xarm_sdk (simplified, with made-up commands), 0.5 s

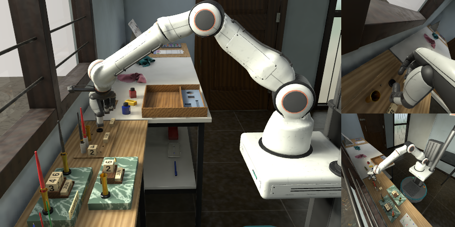R 738 -297 44, 1 -3 -100, 27 -96 3, 15, tips 25 41 154, 25 93 156, 9 62 105, -14 57 94, -30 55 85. Base. Camera 458 903 592, -2 -92 -39, -100 2 -1
arm.set_servo_cartesian([738.2, -297.4, 44.1, 178.3, -0.4, 15.5])
arm.set_gripper_position(96)
arm.move_thumb(24.6, 40.5, 154.4)
arm.move_index(24.6, 92.7, 156.1)
arm.move_middle(8.9, 61.8, 105.2)
arm.move_ring(-13.9, 57.3, 93.5)
arm.move_little(-30.4, 55.5, 84.6)
base.move(0.0, 0.0, 0.0)

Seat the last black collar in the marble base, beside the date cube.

arm.set_servo_cartesian([737.7, -298.3, 35.8, 178.5, -0.1, 15.5])
arm.set_gripper_position(97)
arm.move_thumb(24.6, 40.0, 154.5)
arm.move_index(24.6, 93.0, 156.1)
arm.move_middle(8.8, 61.9, 105.6)
arm.move_ring(-13.9, 57.6, 93.6)
arm.move_little(-29.9, 54.8, 84.3)
